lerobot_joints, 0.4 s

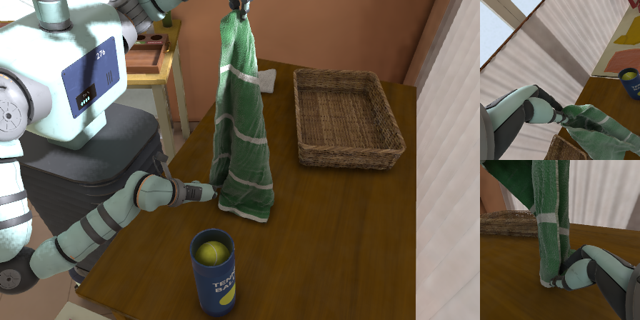R joints 22 38 -35 125 50 -61 84, 416 -39 839, -8 71 -70, 99 10 -1, 0, tips 11 32 105, 15 46 106, 5 38 52. L joints 120 47 -50 94 124 -120 95, 473 19 1279, 8 -3 -100, -93 35 -9, 0, tips 12 -38 105, 14 -52 106, 5 -38 52. Torso joints 214. Base. Camera 688 -555 1514, -25 67 -70, 94 35 0
{"right_j1.pos": 22.3, "right_j2.pos": 37.8, "right_j3.pos": -34.9, "right_j4.pos": 125.3, "right_j5.pos": 49.5, "right_j6.pos": -61.4, "right_j7.pos": 84.1, "right_grip.pos": 0, "right_thumb_x.pos": 11.1, "right_thumb_y.pos": 32.5, "right_thumb_z.pos": 105.4, "right_index_x.pos": 15.4, "right_index_y.pos": 46.0, "right_index_z.pos": 106.4, "right_middle_x.pos": 5.0, "right_middle_y.pos": 37.8, "right_middle_z.pos": 52.4, "left_j1.pos": 120.0, "left_j2.pos": 47.3, "left_j3.pos": -50.5, "left_j4.pos": 93.7, "left_j5.pos": 124.4, "left_j6.pos": -119.8, "left_j7.pos": 95.2, "left_grip.pos": 0, "left_thumb_x.pos": 12.2, "left_thumb_y.pos": -37.7, "left_thumb_z.pos": 105.1, "left_index_x.pos": 13.6, "left_index_y.pos": -51.8, "left_index_z.pos": 106.0, "left_middle_x.pos": 5.4, "left_middle_y.pos": -38.2, "left_middle_z.pos": 52.5, "t1.pos": 214.4, "forward.pos": 0.0, "left.pos": 0.0, "turn_left.pos": 0.0}

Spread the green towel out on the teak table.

{"right_j1.pos": 24.5, "right_j2.pos": 43.0, "right_j3.pos": -31.8, "right_j4.pos": 130.8, "right_j5.pos": 51.0, "right_j6.pos": -65.1, "right_j7.pos": 84.1, "right_grip.pos": 0, "right_thumb_x.pos": 13.8, "right_thumb_y.pos": 50.8, "right_thumb_z.pos": 98.7, "right_index_x.pos": 17.0, "right_index_y.pos": 26.8, "right_index_z.pos": 98.5, "right_middle_x.pos": 5.0, "right_middle_y.pos": 37.8, "right_middle_z.pos": 52.3, "left_j1.pos": 111.1, "left_j2.pos": 55.5, "left_j3.pos": -44.5, "left_j4.pos": 105.1, "left_j5.pos": 119.7, "left_j6.pos": -116.3, "left_j7.pos": 92.7, "left_grip.pos": 1, "left_thumb_x.pos": 14.3, "left_thumb_y.pos": -53.8, "left_thumb_z.pos": 99.0, "left_index_x.pos": 15.1, "left_index_y.pos": -36.2, "left_index_z.pos": 100.7, "left_middle_x.pos": 5.4, "left_middle_y.pos": -38.0, "left_middle_z.pos": 52.4, "t1.pos": 214.3, "forward.pos": 0.0, "left.pos": -0.1, "turn_left.pos": 0.0}
